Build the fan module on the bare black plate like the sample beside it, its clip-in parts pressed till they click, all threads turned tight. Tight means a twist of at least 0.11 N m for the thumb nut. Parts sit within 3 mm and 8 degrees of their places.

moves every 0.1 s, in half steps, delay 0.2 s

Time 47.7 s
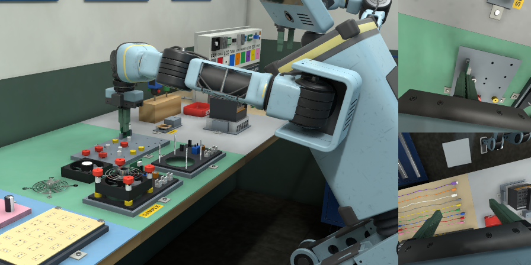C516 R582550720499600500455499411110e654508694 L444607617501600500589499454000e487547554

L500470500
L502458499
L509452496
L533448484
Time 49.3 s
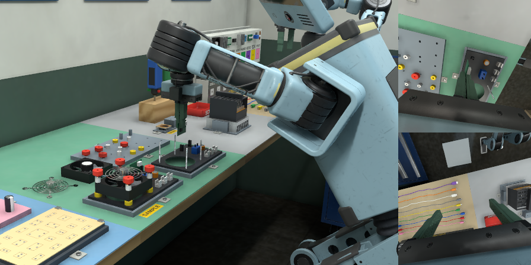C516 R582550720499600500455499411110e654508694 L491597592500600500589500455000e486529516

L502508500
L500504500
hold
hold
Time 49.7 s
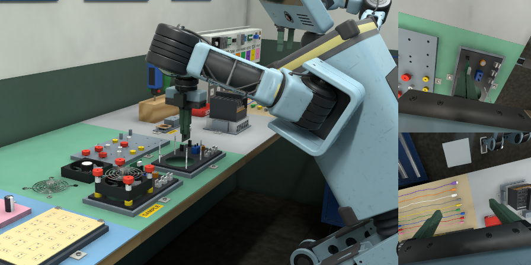C516 R582550720499600500455499411110e654508694 L492600591501600500589499455000e486530516

hold
L500504500
L500508500
L500514500
L502518500
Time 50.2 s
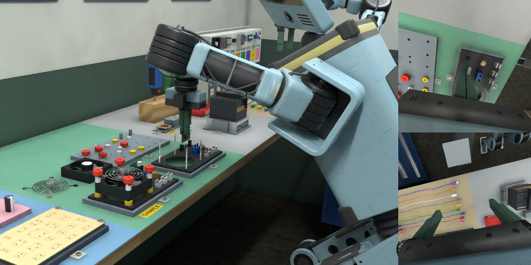C516 R582550720499600500455499411110e654508694 L492601591501600500589499455000e485531516

L502514500
hold
hold
hold
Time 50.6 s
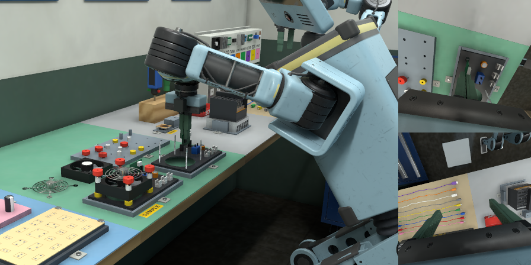C516 R582550720499600500455499411110e654508694 L493603591501600500589499455000e485532517

L500510500
L500520500
L500518500
L500508500
hold
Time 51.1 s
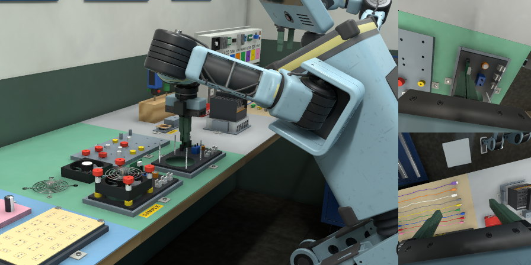C516 R582550720499600500455499411110e654508694 L493606591501600500589499455000e485533517

hold
hold
L500502500500500500521
hold
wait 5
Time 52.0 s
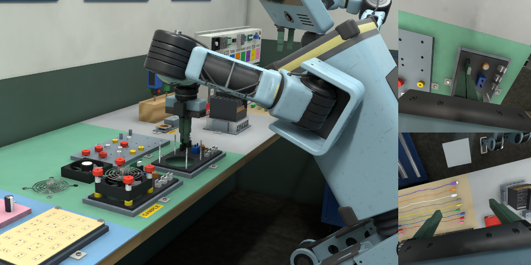C516 R582550720499600500455499411110e654508694 L493606591501600500589499455003e485533517

hold
L500498500
L500484500
L496468499
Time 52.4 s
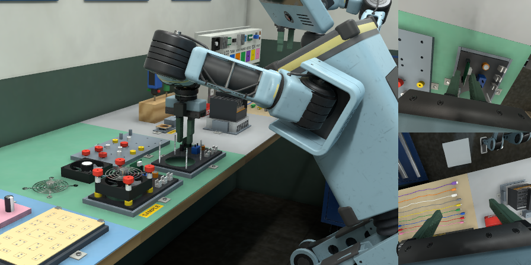C516 R582550720499600500455499411110e654508694 L493606591501600500589499455021e484533517

L474462497e506482491
L447466497500500500504e505488489
L417484493e500504494
L397504492500502500500e494518499
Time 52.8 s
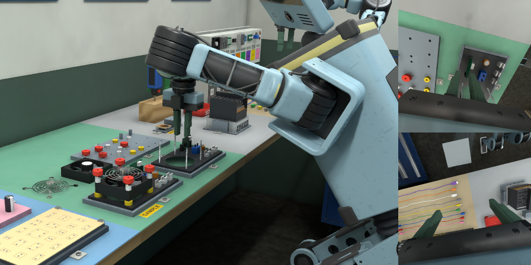C516 R582550720499600500455499411110e654508694 L487599591501600500589499455025e486531516

L395520492
L407530493
L435530496
L463526499
